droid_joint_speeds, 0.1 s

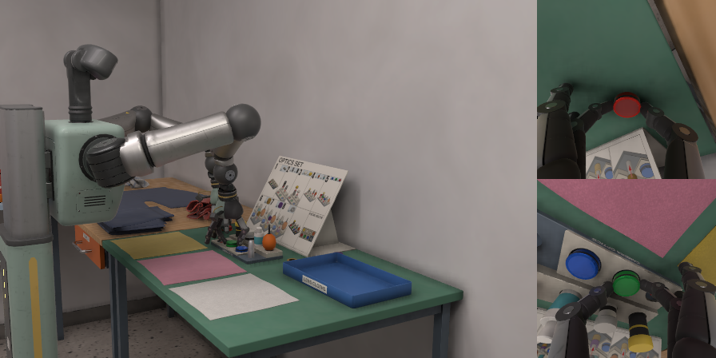R joints 110 23 -115 112 -61 2 53, 505 -57 35, 15 11 -98, -57 82 1, 35, tips 0 -27 145, 23 79 145, 0 25 146, -23 79 144. L joints 104 35 -115 91 -63 9 15, 608 189 19, 12 -12 -98, 68 74 0, 35, tips 0 28 145, 23 -81 144, 0 -24 146, -23 -78 145. Torso joints 626. Base. Camera -375 -1784 566, 50 85 -17, 86 -51 0

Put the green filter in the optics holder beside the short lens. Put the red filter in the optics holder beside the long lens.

[0.02, 0.00, 0.01, -0.02, -0.01, 0.03, -0.01, 0.84, 0.000, -0.016, 0.004, 0.000, 0.000, 0.000, 0.000, 0.030, 0.001, 0.000, 0.000, 0.000, 0.00, 0.00, 0.00, 0.00, 0.00, 0.00, 0.00, 0.85, 0.000, 0.000, 0.000, 0.000, 0.000, 0.000, 0.000, 0.000, 0.000, 0.000, 0.000, 0.000, -0.001, 0.000, 0.000, 0.00]
